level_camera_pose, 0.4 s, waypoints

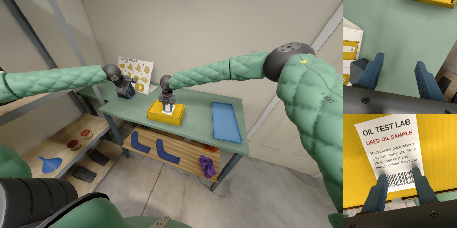R -25 521 628, 0 100 0, 96 0 -29, 40. L -270 412 672, 14 87 48, -25 50 -83, 50. Base. Head 17 41. Camera 1450, 0 67 74, 100 0 0
R494630407500600500596500471040 L432603418514587548475550417050 B500500500 E500500

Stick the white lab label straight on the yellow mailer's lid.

hold
